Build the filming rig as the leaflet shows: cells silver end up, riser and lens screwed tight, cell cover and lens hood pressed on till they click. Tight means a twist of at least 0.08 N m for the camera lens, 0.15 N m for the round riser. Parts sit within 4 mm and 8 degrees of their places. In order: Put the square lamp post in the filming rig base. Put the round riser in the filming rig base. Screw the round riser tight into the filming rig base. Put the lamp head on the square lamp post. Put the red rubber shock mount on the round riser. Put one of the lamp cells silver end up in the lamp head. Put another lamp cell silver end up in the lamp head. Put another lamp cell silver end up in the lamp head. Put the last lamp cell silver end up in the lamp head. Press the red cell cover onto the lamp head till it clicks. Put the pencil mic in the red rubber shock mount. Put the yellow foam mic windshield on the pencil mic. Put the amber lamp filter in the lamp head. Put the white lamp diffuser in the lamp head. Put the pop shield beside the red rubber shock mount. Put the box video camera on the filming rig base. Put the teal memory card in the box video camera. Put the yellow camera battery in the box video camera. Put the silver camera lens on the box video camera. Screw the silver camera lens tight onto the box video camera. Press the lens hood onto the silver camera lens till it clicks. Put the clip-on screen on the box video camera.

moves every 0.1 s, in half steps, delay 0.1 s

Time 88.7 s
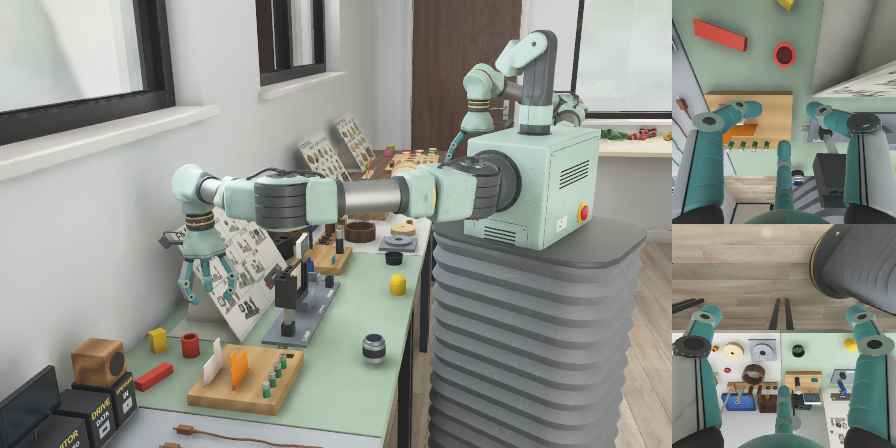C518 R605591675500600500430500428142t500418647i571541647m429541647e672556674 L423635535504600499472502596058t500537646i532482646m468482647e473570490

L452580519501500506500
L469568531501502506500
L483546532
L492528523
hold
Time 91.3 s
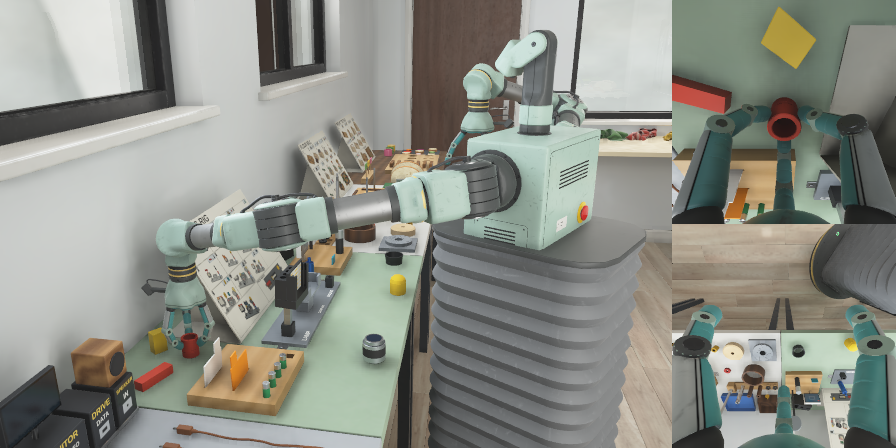C518 R605591675500600500430500428142t500418647i571541647m429541647e672556674 L413660541500600500472500596035t500526647i522487647m479488647e471583504

L504470500t500487495i486508493m517509492
L504470500i486508493
L504476498m515509493
L502486498
hold
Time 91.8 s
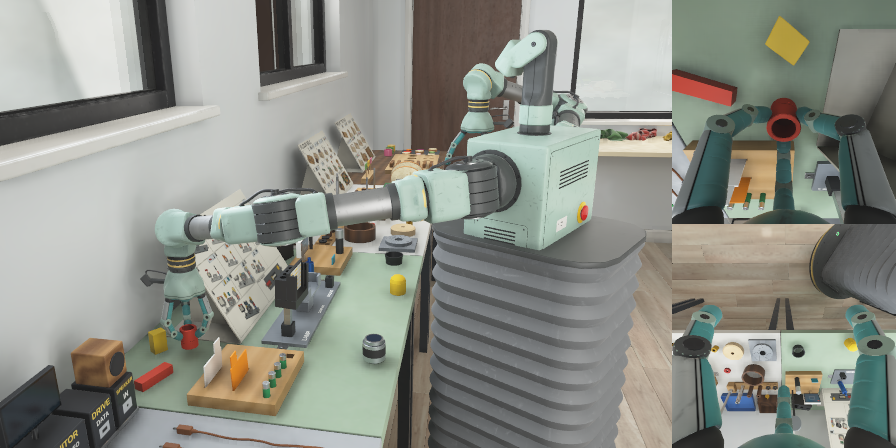C518 R605591675500600500430500428142t500418647i571541647m429541647e672556674 L413655541500600500472500596032t500524646i521488646m480488646e471580503

hold
L504496500
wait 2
L505488493
L509478487
L516460478
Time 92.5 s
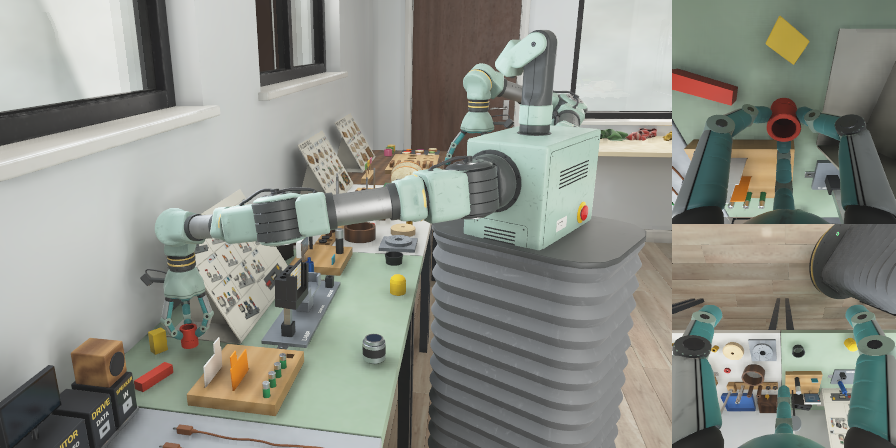C518 R605591675500600500430500428142t500418647i571541647m429541647e672556674 L413654540500600500472500596032t500524646i521488646m480488646e471579501

L528444473
L544428476
L561420488
L576422517t500488495i485507493m516510492
L587432544500502500500t500486494i483508492m518511491
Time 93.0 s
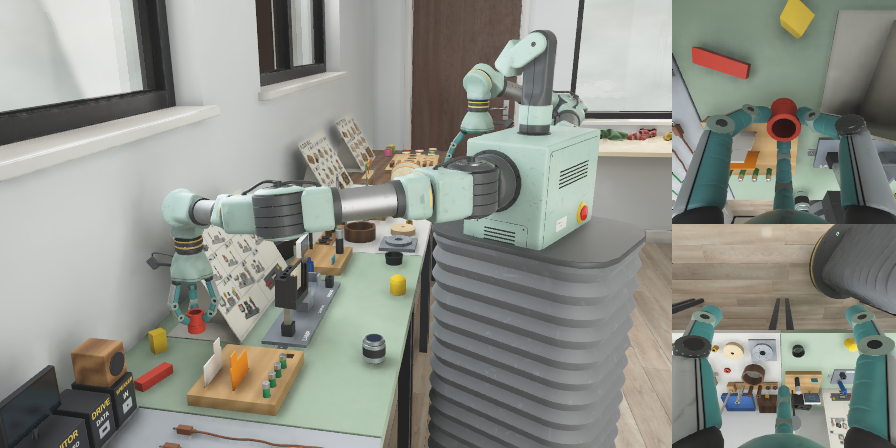C518 R605591675500600500430500428142t500418647i571541647m429541647e672556674 L420641536499600500472500596032t500524646i521488646m480488646e473572489

L591446572t500485494i481509491m520512490
L591458588t500484493i480510490m521512488
L586468600
L582476605t500489496i487507494m515509493
L579482609502500498500
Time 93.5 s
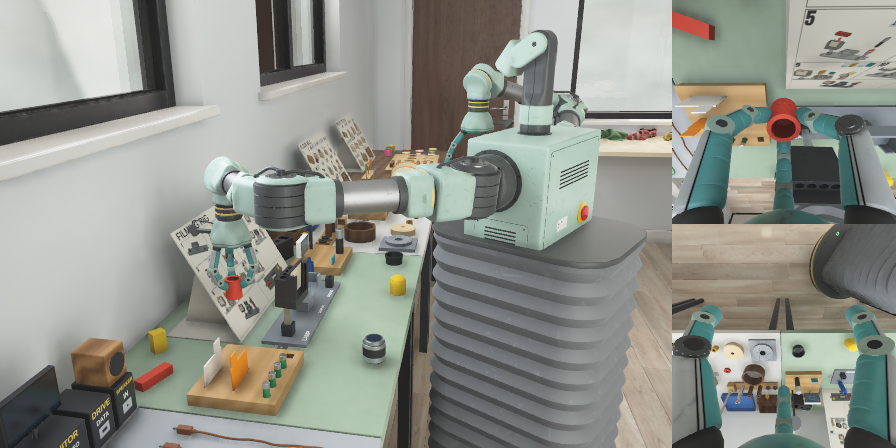C518 R605591675500600500430500428142t500418647i571541647m429541647e671556674 L442629555499600500473500596031t500524646i521488646m481488646e472567493

L577486611i486507494
L573492614502500500500
L569494616
L567498616
L565500616
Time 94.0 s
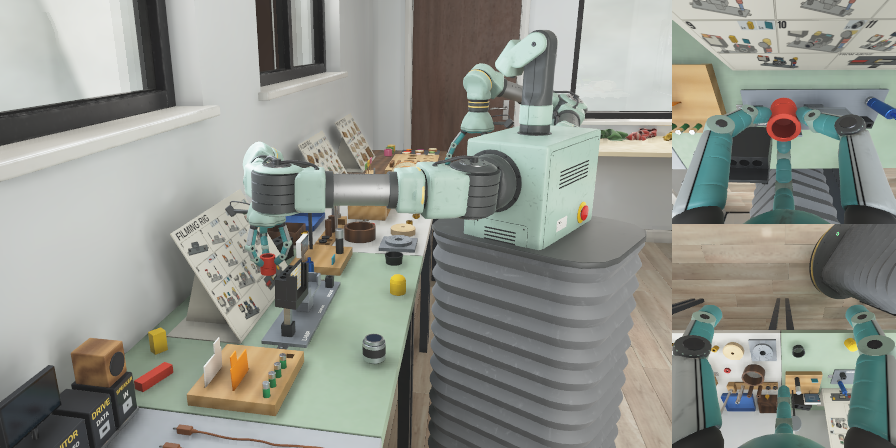C518 R605591675500600500430500428142t500418647i571541647m429541647e672556674 L459627583499600501473499596032t500524646i521488646m480488646e470567515

L563504617
L561504617
L559508617
L557510613
L550514600
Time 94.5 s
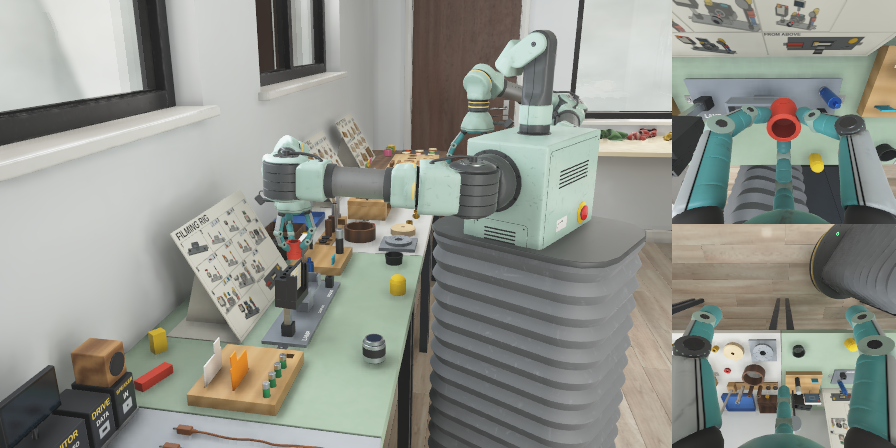C518 R605591675500600500430500428142t500418647i571541647m429541647e672556674 L472629612499600500473499596032t500524646i521487646m480488646e475569543

L540516583t500487495i485508493m517510491
L528518558t500489496i487507495m515509493
L518518537
L507514515
L502508502i486507494
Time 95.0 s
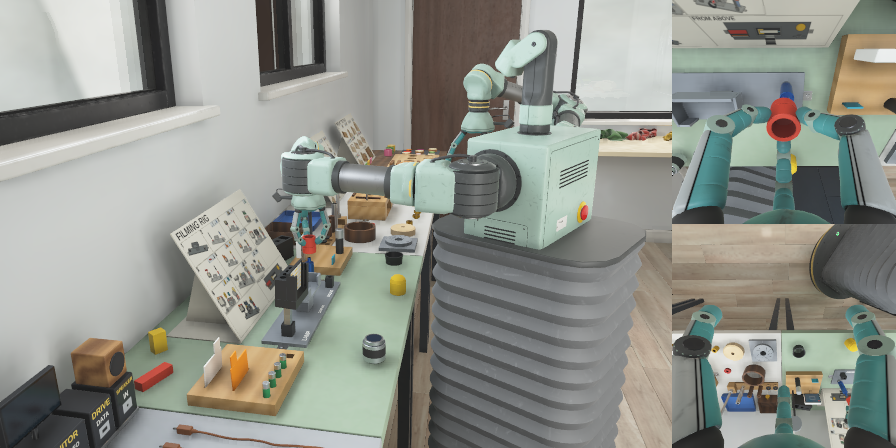C518 R605591675500600500430500428142t500418647i571541647m429541647e672556674 L480633628499600500473499596032t500524646i521487646m481488646e481571557

L500504496
L500502496
L500502498
L500502498
hold
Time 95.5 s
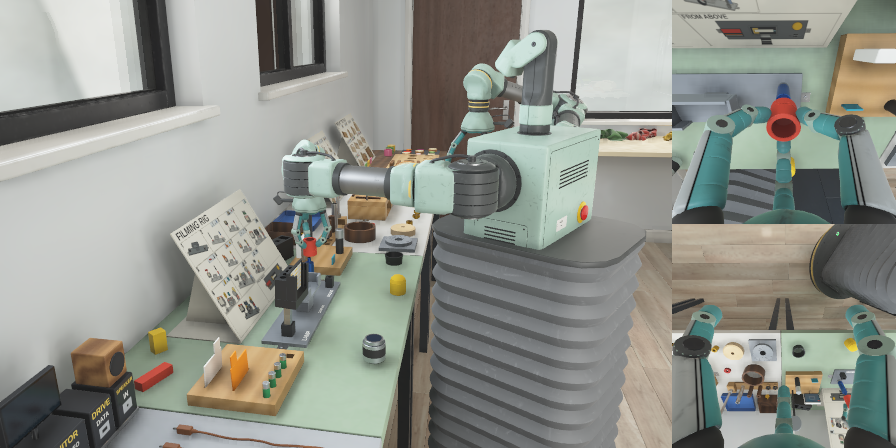C518 R605591675500600500430500428142t500418647i571541647m429541647e672556674 L480635629499600501473499596032t500524646i521487646m481488646e481572557

hold
L502498496
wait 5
L500498496
L499498494
Lm516508492
hold
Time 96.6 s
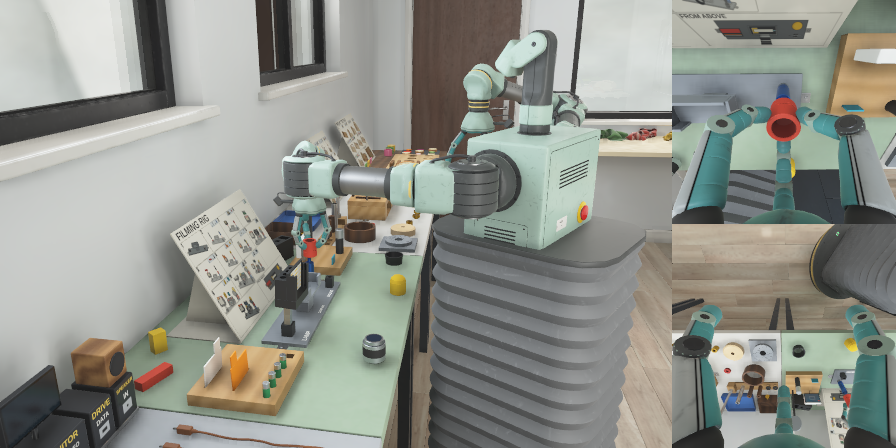C518 R605591675500600500430500428142t500418647i571541647m429541647e672556674 L480636628499600501473499596032t500524646i521487646m481488646e481573557

hold
L498500496
L496504496
L496506496
hold
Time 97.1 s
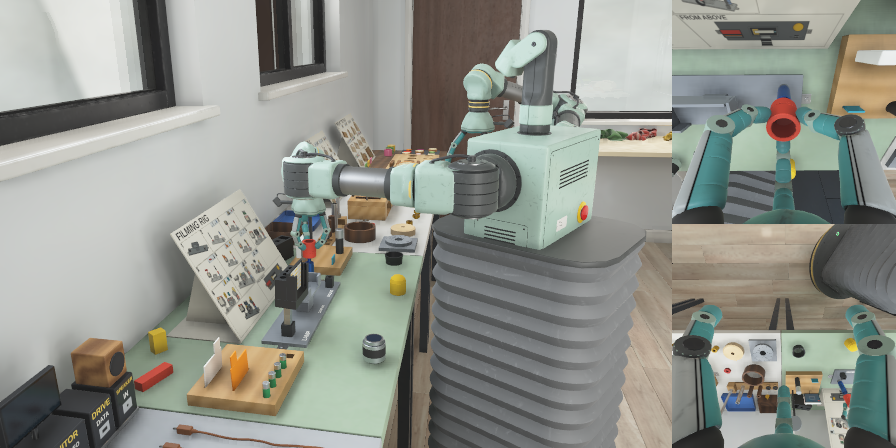C518 R605591675500600500430500428142t500418647i571541647m429541647e672556674 L479636628499600501473499596032t500524646i521487646m481488646e481573557

L500502496
hold
L502504496
L500504498
L500506498
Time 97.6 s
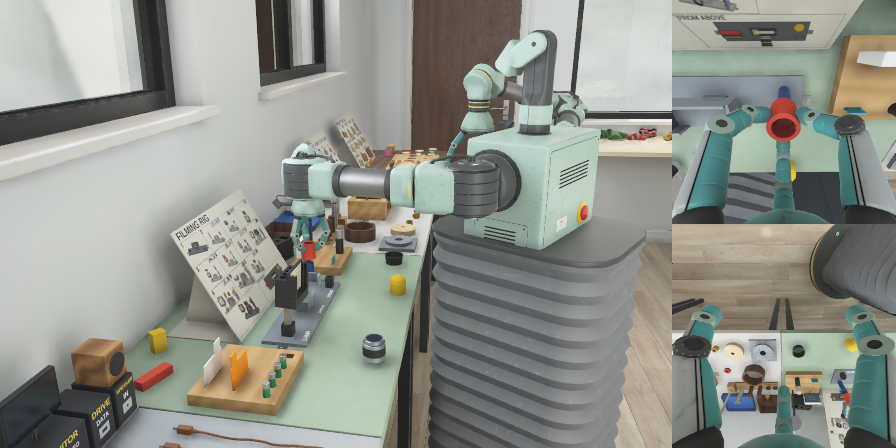C518 R605591675500600500430500428142t500418647i571541647m429541647e672556674 L479638628499600501473499596032t500524646i521487646m481488646e481574557

L500504496
L502502496
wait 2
L500498496
hold
Lt501489495m515509493
hold
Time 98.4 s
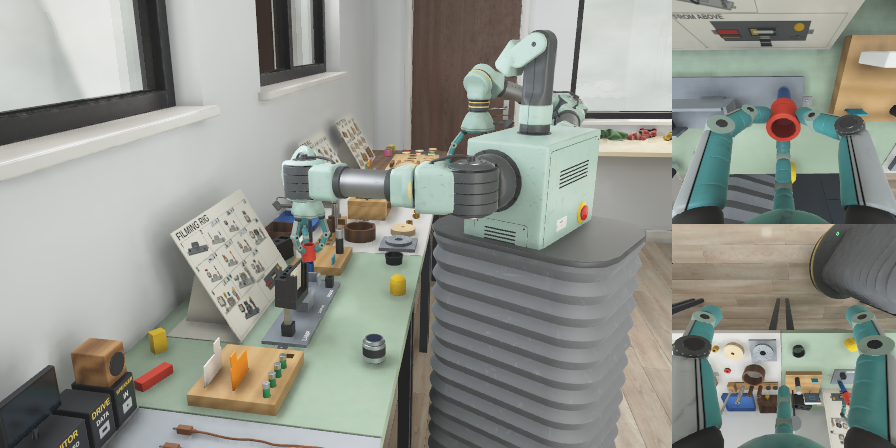C518 R605591675500600500430500428142t500418647i571541647m429541647e672556674 L479639628499600501473499596032t500524646i521487646m481488646e481574557

L502500496500500502500
L502504498
L502508498498500502500
L502508498
L502506498t500494498i493504497m508505497
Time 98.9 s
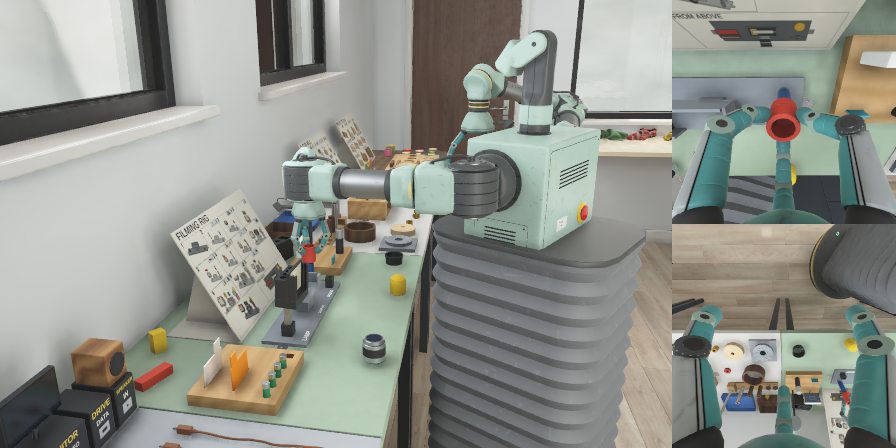C518 R605591675500600500430500428142t500418647i571541647m429541647e672556674 L479640629498600500473499596032t500524646i521487646m481488646e482575558

Lt500501500i499500500m501500500
Lt500502500i501499500m499499500
L500498496t500503500i502499500m498499500
Lt500503500i503498500m497498500
Lt500506500i506497500m492496500
Li504498500
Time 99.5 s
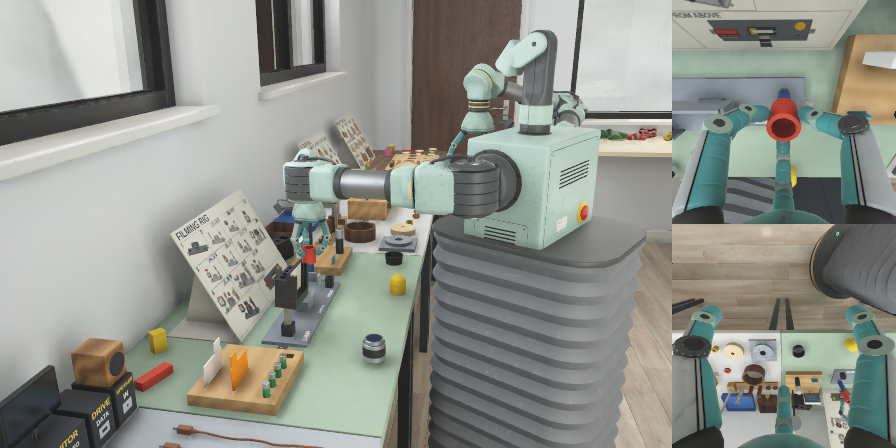C518 R605591675500600500430500428142t500418647i571541647m429541647e672556674 L479641629498600500473500596039t500528646i525486646m478486647e482575558

Lm495498500
Li501499500
Lt500501500
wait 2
L500488496
L502476496
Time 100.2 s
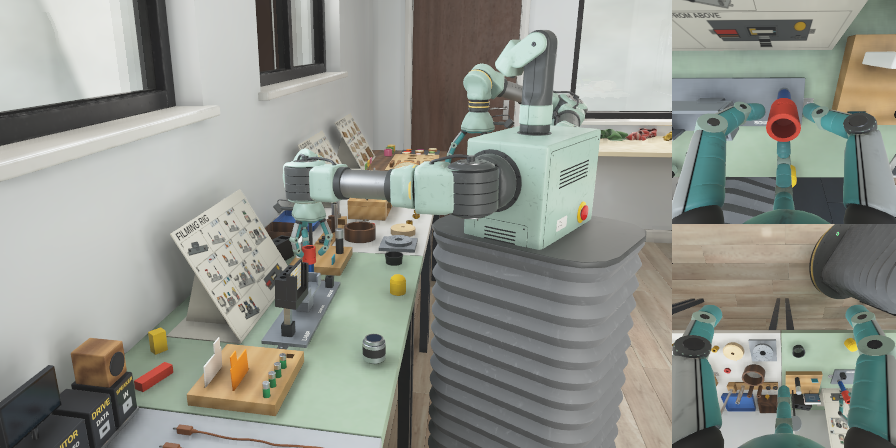C518 R605591675500600500430500428142t500418647i571541647m429541647e672556674 L479641629498600500473499596050t500533646i528483646m472483647e482575558

L502462496
L505456493500502500500
L514462477500504500500
L524470458500508500500t500498500i498501500m502501500
L538478430500510500500t500496499i495503498m506504498
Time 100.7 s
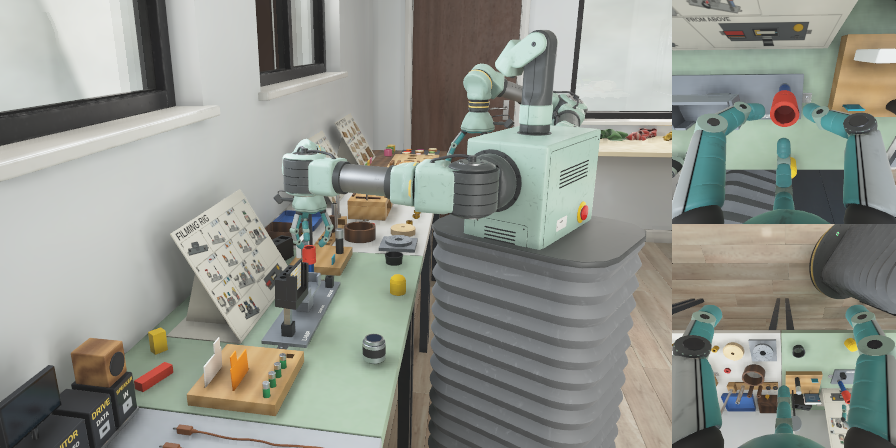C518 R605591675500600500430500428142t500418647i571541647m429541647e672556674 L481633627497600500474499597050t500533646i528483646m472483647e480570554

L545480407500512500500t500498500i498502500m503502500
L550482387500514498500t500498500i498502500m503502499
L548486375500514498500t500494499i492505498m508505498
L544492365500514498500t500496501i498501501m502501501
L537496362498514498500t500498499i496502499m504502499
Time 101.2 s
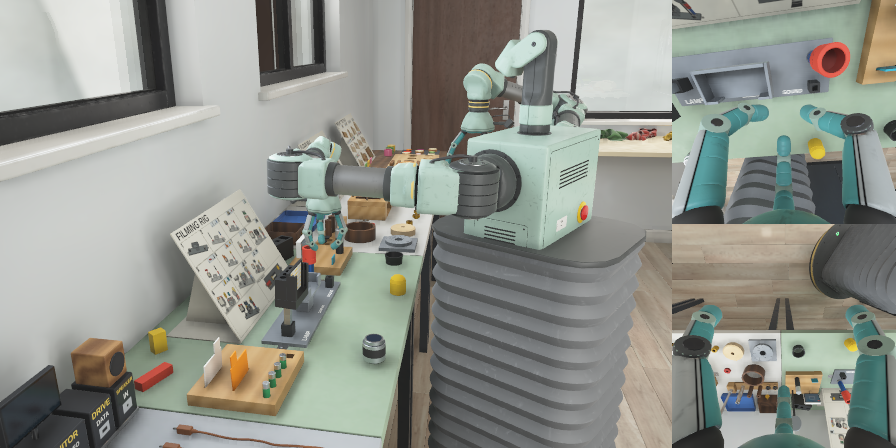C518 R605591675500600500430500428142t500418647i571541647m429541647e672556674 L492629603497600501485499599035t500527646i522488645m479488645e472568532

L527500361498514498500t500500501i500500501m499499501
L519502360498516498500t500498499i497501499m503502499
L507506357498516498500t500493498i492505497m509505497
L495510358498516498500t500497501i498501501m501501501
L483514359500516498500t500501501i503499501m497499501
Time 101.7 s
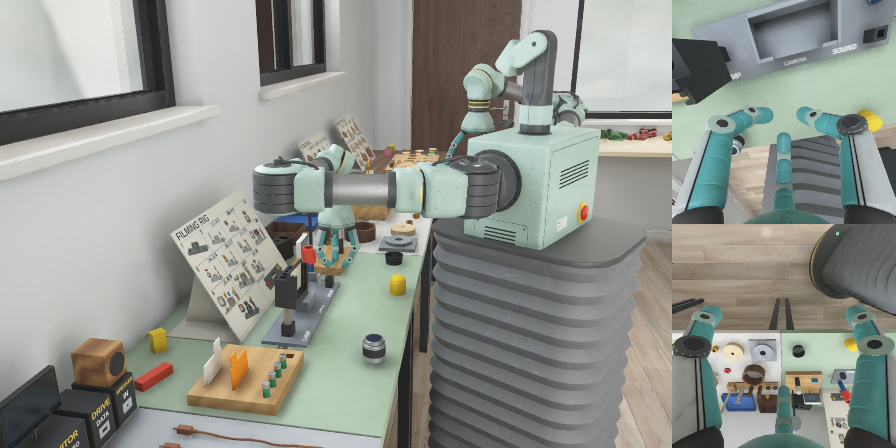C518 R605591675500600500430500428142t500418647i571541647m429541647e672556674 L497630571498600501497499600024t500522645i517490644m484491644e471569502

L473516362500516498500t500499500i498501500m502502500
L461520367498516498500t500501501i501499501m499499501
L450524372498516498500t500495499i494503498m506503498
L436528379498516500500t500491497i489506495m510506495
L427532386498516500500t500500501i502499501m497498501
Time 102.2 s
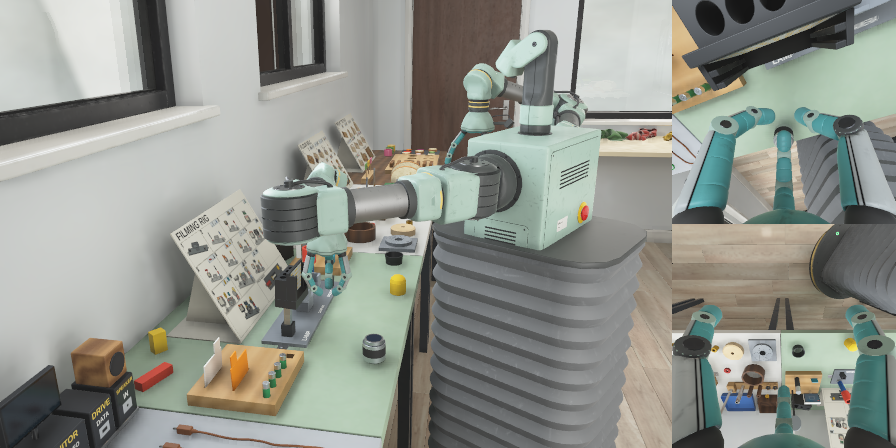C518 R605591675500600500430500428142t500418647i571541647m429541647e672556674 L489635539499600501510499599021t500520646i515491645m485491645e483571466

L420538397500516500500t500504502
L419542409500514500500
L427544427500512500500m497498501
L441542445498510500500
L461534466498508502500
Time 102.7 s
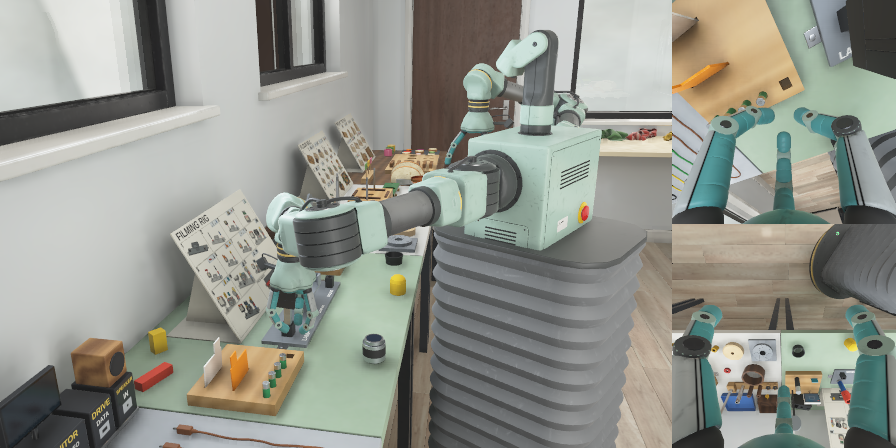C518 R605591675500600500430500428142t500418647i571541647m429541647e671556674 L471645517500600501521499598028t500522647i519489646m481489646e494573452

L478524480
L491512491500502502500
L500504496
hold
hold
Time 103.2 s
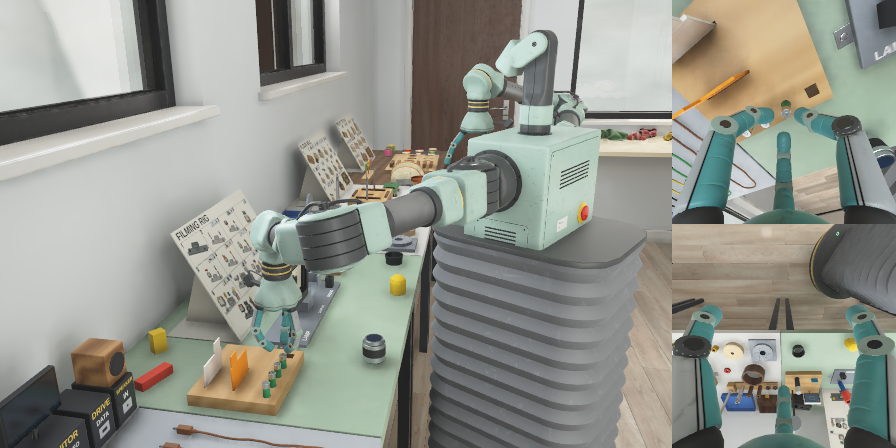C518 R605591675500600500430500428142t500418647i571541647m429541647e671556674 L466650514500600500524500597028t500522647i519489646m481489646e494573451

hold
hold
hold
L502496504
hold
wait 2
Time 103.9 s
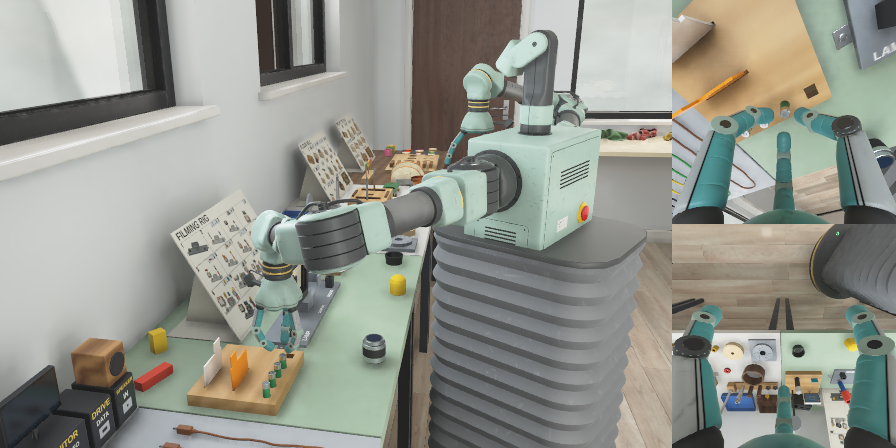C518 R605591675500600500430500428142t500418647i571541647m429541647e671556674 L467650514499600500524500597028t500522647i519489646m481489646e494573451

L504504500
L506510501
L506522501500500498500
L504528502
L502526500
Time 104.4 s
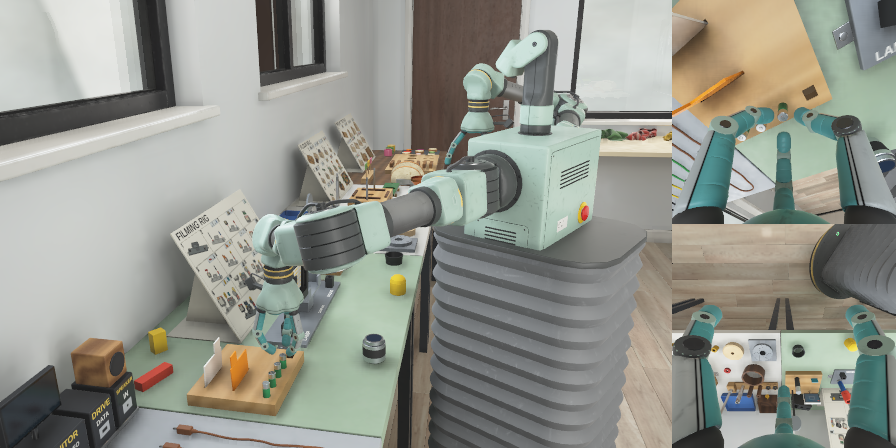C518 R605591675500600500430500428142t500418647i571541647m429541647e671556674 L467654515500600500524500597028t500522647i519489646m481489646e493573452

L502518500t500495500i497502500m503502500
L502510498t500494500i496502500m504502500
L502504500t500494500i496502500m504502500
Lt500494500i496503500m504503500
Lt500494500i496503500m504503500
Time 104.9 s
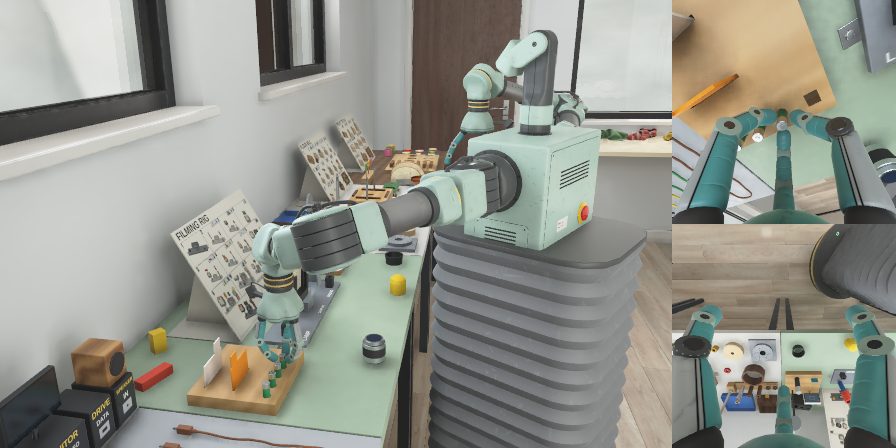C518 R605591675500600500430500428142t500418647i571541647m429541647e671556674 L467657515500600500524500597017t500515647i515491647m485491647e492574453

Lt500494500i496503500m504503500
Lt500494500i495502500m505502500
Lt500497498i496502498m504502498
L502496498t500494495i490505494m509505494
L502490498t500490493i485509490m514508490
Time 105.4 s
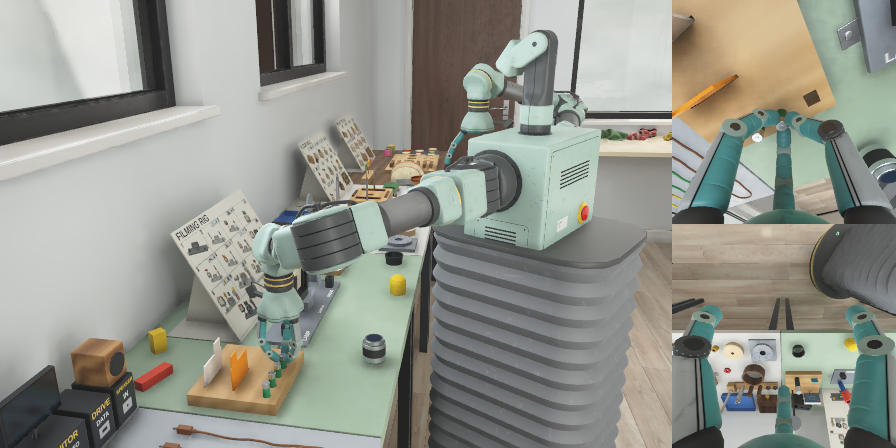C518 R605591675500600500430500428142t500418647i571541647m429541647e671556674 L467657515500600500524500597010t500510647i512493647m488493647e492574453

L502480498i486508491
L502468500i487507492m514507492
L502462500
L502464500
L502472498
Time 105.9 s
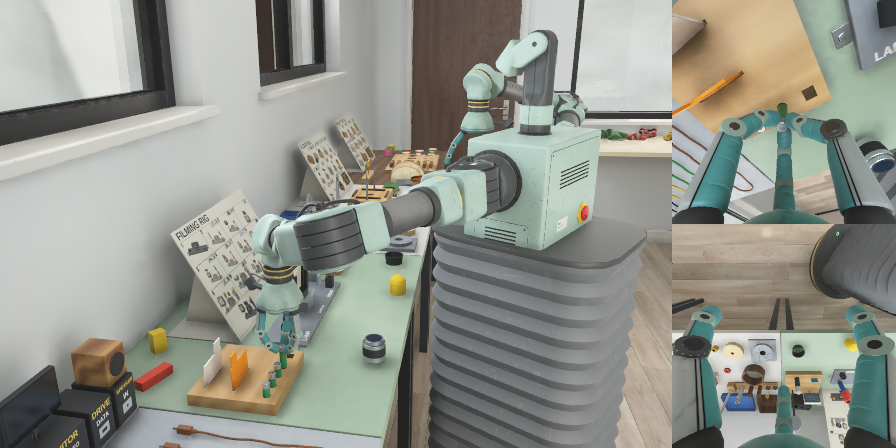C518 R605591675500600500430500428142t500418647i571541647m429541647e671556674 L467650515500600500524500597009t500510646i512494646m488494646e494573452

L502482498
hold
hold
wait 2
L502488502500496500500
L503474506500492500500
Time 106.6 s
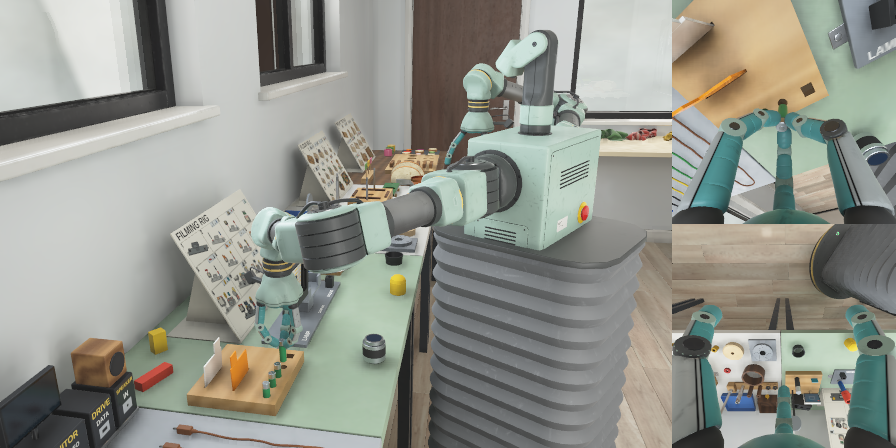C518 R605591675500600500430500428142t500418647i571541647m429541647e671556674 L467648515500600500524500597009t500510646i512494646m488494646e494573451

L498452516500482500500
L492432525500472500500
L480410542500458502500
L469398557498446502500t500491496i486506492m514506493
L463396574498436500500
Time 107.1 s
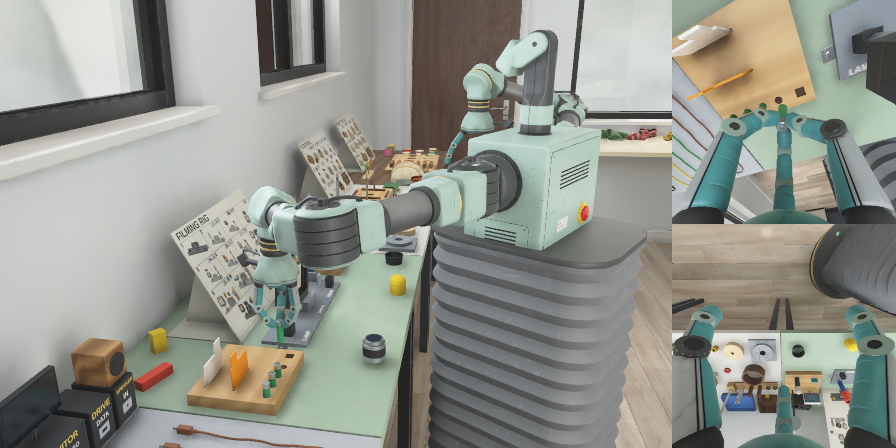C518 R605591675500600500430500428142t500418647i571541647m429541647e671556674 L464634521500600501502500600009t500510646i512494646m488494646e490571457

Re500500500 L462400586500428500500e444470588
L469410599500420500500
L482420608500414502500
L507438612500412502500
L532456609500412502500
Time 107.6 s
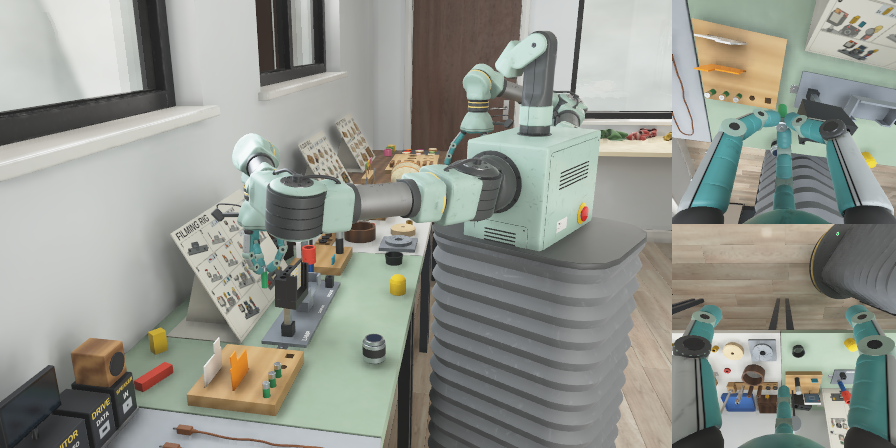C518 R605591675500600500430500428142t500418647i571541647m429541647e671556674 L457613543500600500443500582009t500509646i512493646m488493646e477564479

L555478595500418502500
L564496578500426502500
L557514551500442502500
L541522530502458502500
L521520512502476500500
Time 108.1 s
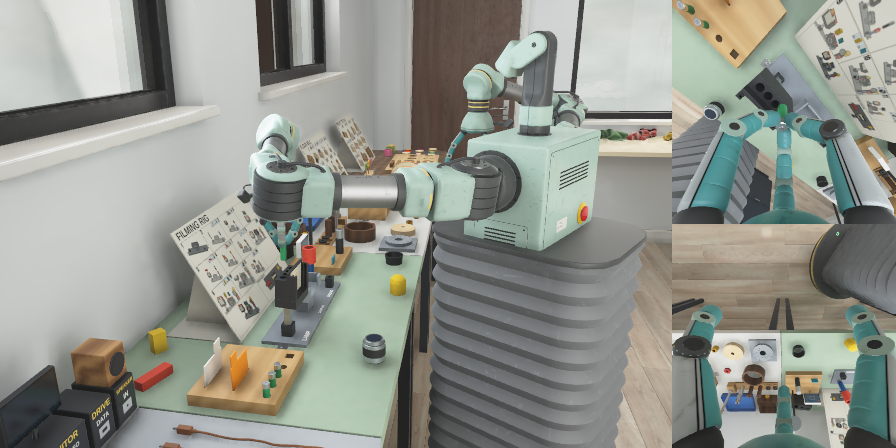C518 R605591675500600500430500428142t500418647i571541647m429541647e672556674 L468611562498600499407499536009t500509646i512493646m488493646e472566494

L508512501
L502506498
L502504496
L502504498
hold
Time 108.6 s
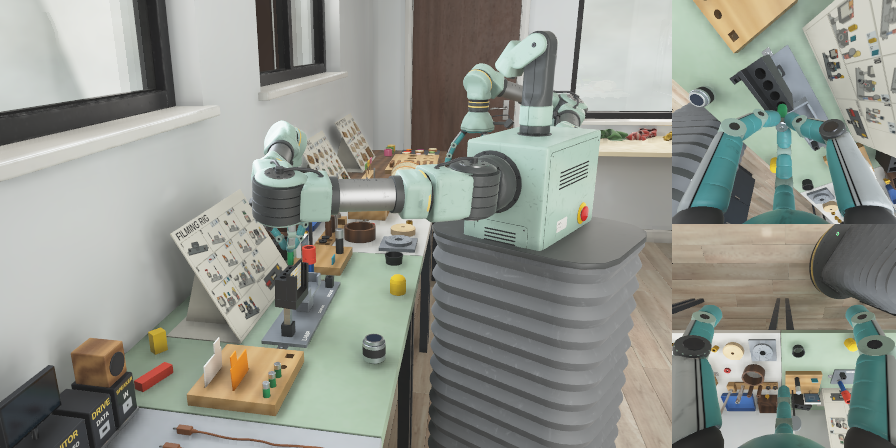C518 R605591675500600500430500428142t500418647i571541647m429541647e672556674 L470614564498600499404499529009t500509646i512493646m488493646e472567494

L500500498
L500500498t500492496i485506492m515505492
hold
hold
hold
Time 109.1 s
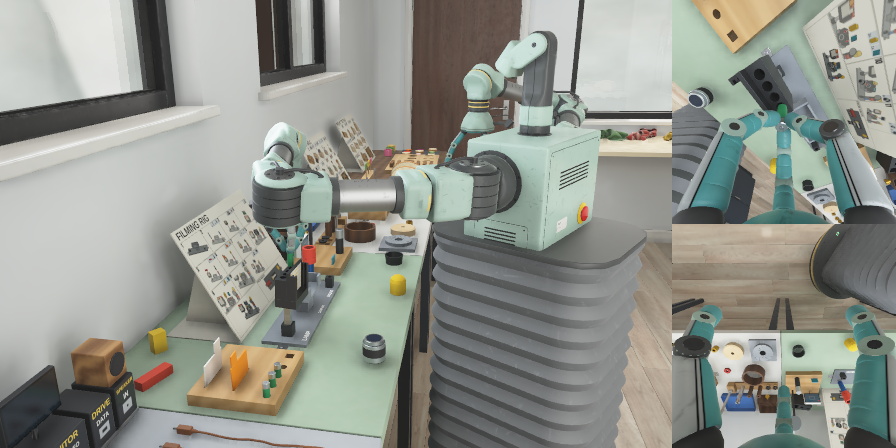C518 R605591675500600500430500428142t500418647i571541647m429541647e672556674 L469615564498600500404499529009t500509646i512493646m488493646e472568494

hold
hold
hold
L502498498
L502498496
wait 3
L504500498
L508502497
hold
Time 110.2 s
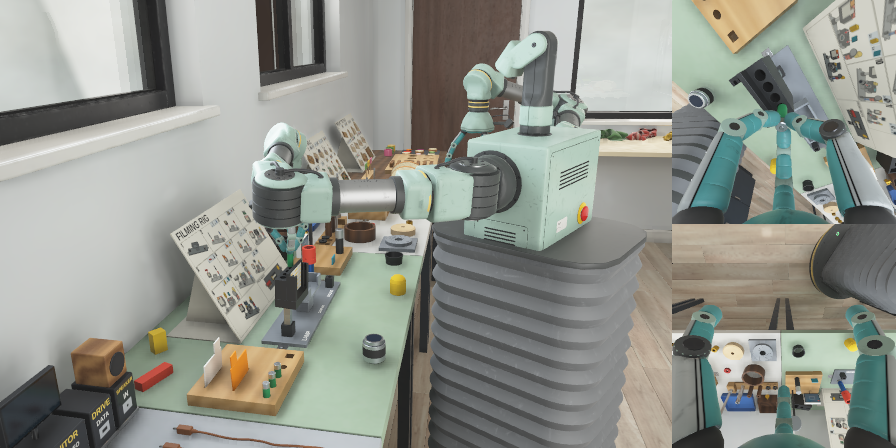C518 R605591675500600500430500428142t500418647i571541647m429541647e672556674 L470615563498600500404499529009t500509646i512493646m488493646e472568494

L504502498
L502502498
L502502498
L502504498
L502506498
